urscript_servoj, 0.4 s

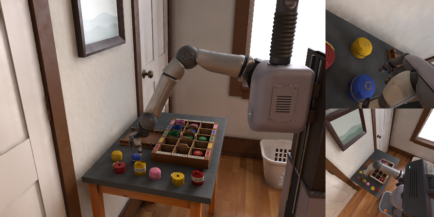R joints 108 2 13 83 83 39 -47, 573 -164 56, 0 -1 -100, 70 -72 1, 41, tips 13 2 105, 13 76 106, 5 36 62, -8 34 55. Torso joints 766. Base. Camera 281 902 679, 14 -92 -36, -99 -15 -2
servoj([1.8789, 0.0415, 0.2286, 1.4424, 1.4405, 0.6735, -0.8249])
rq_move(124)
set_thumb([0.013, 0.002, 0.105])
set_index([0.013, 0.076, 0.106])
set_middle([0.005, 0.036, 0.062])
set_ring([-0.008, 0.034, 0.055])
set_torso([0.766])
set_base([0.000, 0.000, 0.0000])

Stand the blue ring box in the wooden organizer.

servoj([1.7820, 0.0258, 0.2175, 1.3646, 1.4059, 0.6611, -0.7850])
rq_move(123)
set_middle([0.005, 0.037, 0.062])
